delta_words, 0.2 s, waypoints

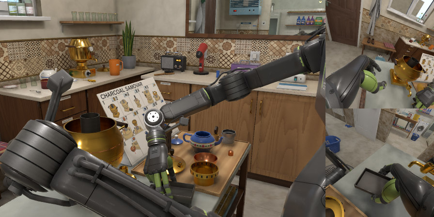R 28 482 770, 35 93 -9, -26 0 -97, 67, tips 15 8 125, 23 90 126, 6 90 125, -10 41 57, -21 40 53. L -198 242 481, 19 58 79, 97 0 -24, 20, tips 15 -22 124, 15 -71 125, 6 -43 74, -10 -40 66, -21 -39 59. Base. Camera 1279, 0 28 96, 100 0 0

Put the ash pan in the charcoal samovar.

R up 31 cw 9 close 14t501521498i499490500m500488499r499501499l500501499 L right 1 near 1 tipaway 0 close 1t500500500i500500500m500500499r500500500l500500499 B499500500
